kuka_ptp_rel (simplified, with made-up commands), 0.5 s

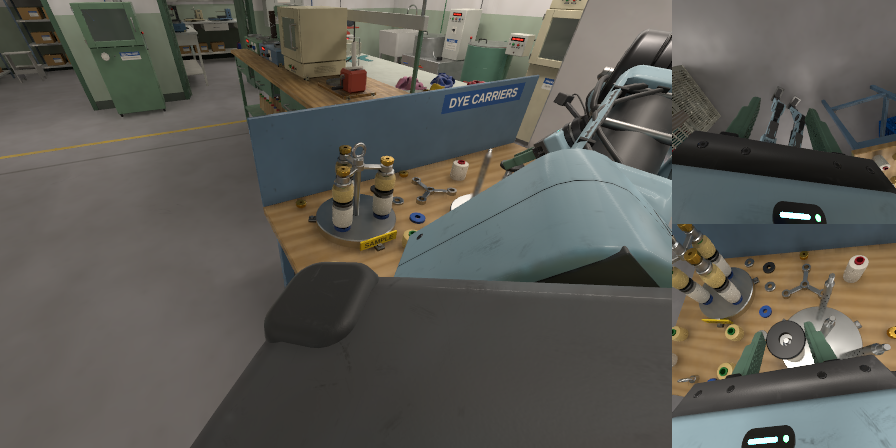R joints 59 121 -127 50 -134 -67 77, -4 -888 246, 66 -29 -69, -41 -91 -1, 55. L joints 125 56 -81 120 -73 104 -96, 398 252 317, 0 1 -100, 31 -95 -1, 64. Torso joints 450. Base. Head -66 38. Camera 123 -80 577, 32 -72 -61, -91 -41 0

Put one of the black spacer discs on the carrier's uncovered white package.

R: PTP_REL {A1 0.90, A2 -0.65, A3 -0.92, A4 -0.31, A5 0.29, A6 0.26, A7 -0.43}
R: GRIP(44.9)
L: PTP_REL {A1 0.02, A2 -0.08, A3 -0.01, A4 -0.01, A5 0.01, A6 0.01, A7 0.08}
